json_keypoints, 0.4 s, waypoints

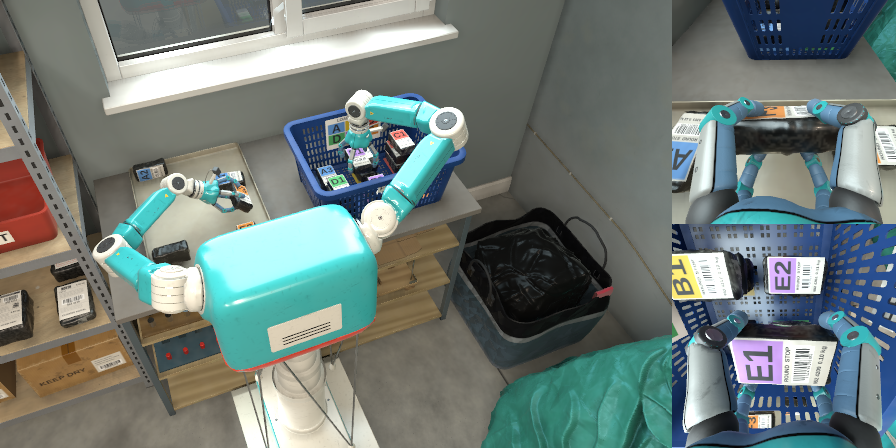R 415 -372 204, 0 0 -100, -69 73 0, 98, tips 0 -57 124, 56 0 124, 0 54 124, -54 0 124. L 516 23 90, -1 -85 -53, -72 -36 59, 63, tips 0 41 122, 37 0 122, 0 -35 123, -33 0 122. Base. Camera -848 212 1447, 62 -25 -75, -37 -93 0
{"right": {"points": [415.1, -371.5, 324.3, 456.0, -414.6, 204.4, 374.7, -328.8, 204.1], "thumb": [0.0, -57.2, 124.4], "index": [55.6, 0.0, 123.6], "middle": [0.0, 54.4, 123.8], "ring": [-53.8, 0.0, 123.9]}, "left": {"points": [517.7, 124.1, 153.8, 486.3, 7.7, 114.3, 545.7, 37.6, 65.4], "thumb": [0.0, 40.8, 122.5], "index": [37.0, 0.0, 122.4], "middle": [0.0, -35.2, 122.6], "ring": [-33.4, 0.0, 122.2]}, "base": [0.0, 0.0, 0.000]}

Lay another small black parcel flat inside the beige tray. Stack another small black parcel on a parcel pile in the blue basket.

{"right": {"points": [397.8, -438.1, 282.7, 433.2, -476.2, 162.8, 361.4, -401.6, 162.6], "thumb": [0.0, -46.8, 125.2], "index": [33.6, -3.0, 122.6], "middle": [3.0, 33.4, 122.8], "ring": [-34.8, -3.0, 122.9]}, "left": {"points": [517.7, 124.6, 154.6, 491.6, 10.8, 110.7, 540.5, 35.5, 70.4], "thumb": [0.0, 35.8, 122.4], "index": [20.0, -2.0, 118.3], "middle": [4.0, -20.2, 118.6], "ring": [-23.4, -2.0, 119.2]}}
